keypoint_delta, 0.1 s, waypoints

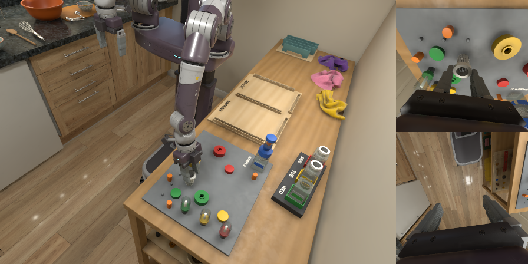R -293 445 898, 0 100 0, 85 0 -52, 94. L 48 709 509, 21 96 -18, 66 0 75, 41. Base. Camera 1641, 7 69 72, 99 -10 0

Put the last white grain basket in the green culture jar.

R500500500501500500501500500 L499480500498500496506500504 B500500500
